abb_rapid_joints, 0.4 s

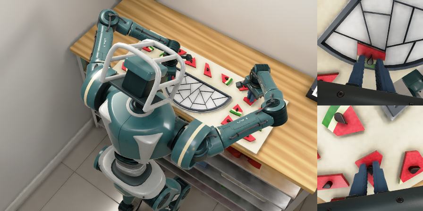R joints 102 34 -124 77 -72 67 -116, 547 -241 39, 0 1 -100, 48 88 0, 12. L joints 102 35 -114 109 94 -72 16, 415 134 52, -2 2 -100, -82 -57 0, 20. Torso joints 420. Base. Camera -519 -471 1521, 44 32 -84, 58 -81 0
T_ROB_R: MoveAbsJ [102.3,34.3,-124.1,76.9,-72.2,66.6,-115.8], vmax, fine, tool0;
T_ROB_R: g_MoveTo 11.6;
T_ROB_L: MoveAbsJ [101.5,35.0,-114.2,109.2,94.1,-72.0,15.8], vmax, fine, tool0;
T_ROB_L: g_MoveTo 20.2;
Set_torso [419.5];
Set_base [0.0,0.0,0.0];

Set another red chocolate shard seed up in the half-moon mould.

T_ROB_R: MoveAbsJ [103.2,34.6,-123.8,77.3,-72.0,67.4,-115.7], vmax, fine, tool0;
T_ROB_R: g_MoveTo 7.8;
T_ROB_L: MoveAbsJ [102.1,35.2,-113.7,109.5,94.8,-72.6,15.7], vmax, fine, tool0;
